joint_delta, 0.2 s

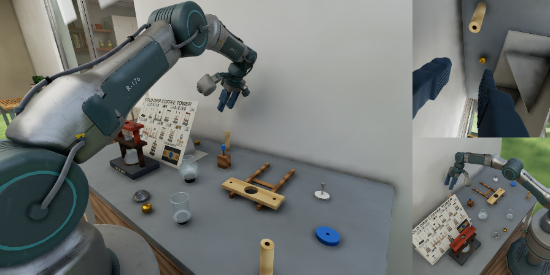R joints 0 55 50 34 68 -82, 805 121 222, 17 51 -84, -94 33 0, 42. Torso joints 84. Base. Camera -23 -320 423, 79 51 -34, 52 -85 -7

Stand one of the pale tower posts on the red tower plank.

R503552485521463470500 B500500500
